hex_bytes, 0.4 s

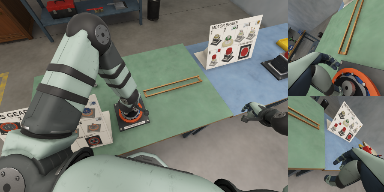R 450 545 214, 0 100 1, 38 -1 93, 20, tips 12 16 104, 13 62 105, 5 36 62, -8 34 55. L -38 642 321, 0 100 0, -21 -1 -98, 44, tips -3 -7 102, 20 -64 105, 6 -64 106, -8 -34 55. Base. Head 12 60. Camera 717, 0 87 50, 100 0 0

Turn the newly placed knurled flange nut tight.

7F6802804800800800BE980080080080080080080080080080080080080A8E47FD800800800A3586D7C67F78008008008008008008008008008077FE7FB800800
